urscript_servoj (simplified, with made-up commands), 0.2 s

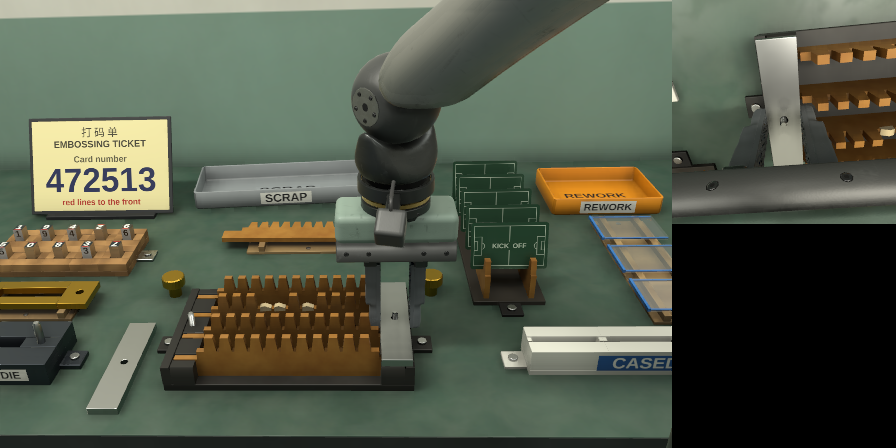R joints -12 9 27 121 -5 51 -138, 354 235 842, 0 0 -100, 0 100 0, 28. Torso joints 342. Camera -205 260 1239, 88 5 -47, 4 -100 -3
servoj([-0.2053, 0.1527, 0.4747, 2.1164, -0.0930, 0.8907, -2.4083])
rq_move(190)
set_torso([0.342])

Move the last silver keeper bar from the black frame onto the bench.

servoj([-0.2011, 0.1401, 0.4757, 2.1047, -0.0849, 0.9121, -2.4174])
rq_move(255)
